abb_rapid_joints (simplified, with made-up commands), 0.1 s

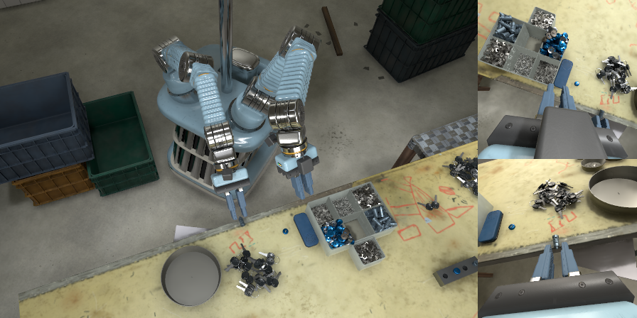R joints -66 70 -39 37 29 44 172, 545 400 11, 50 58 -64, 76 -65 0, 19. L joints 11 -1 -2 79 -43 74 46, 443 535 111, 25 47 -84, 88 -48 0, 16. Torso joints 229. Camera 942 622 1028, -46 -26 -85, -51 86 1
T_ROB_R: MoveAbsJ [-66.1,69.6,-39.5,37.4,29.0,44.5,171.9], v10, fine, tool0;
T_ROB_R: g_MoveTo 18.7;
T_ROB_L: MoveAbsJ [11.1,-0.9,-2.1,78.6,-42.9,74.1,46.4], v10, fine, tool0;
T_ROB_L: g_MoveTo 16.3;
Set_torso [229.0];

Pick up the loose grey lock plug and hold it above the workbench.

T_ROB_R: MoveAbsJ [-65.2,71.4,-40.0,33.7,28.7,46.2,173.2], v150, fine, tool0;
T_ROB_R: g_MoveTo 18.2;
